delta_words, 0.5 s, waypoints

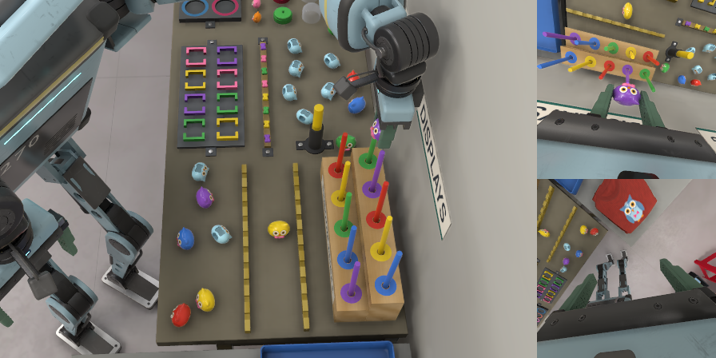R -301 809 341, 0 100 0, -56 0 -83, 110. L 198 904 657, -1 100 -1, -3 0 100, 43. Camera 1206, 0 85 53, 100 0 0

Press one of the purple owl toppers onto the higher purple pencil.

R right 0 tipaway 0 L right 15 up 1 away 7 tipaway 1 ccw 1 tipright 1 close 4
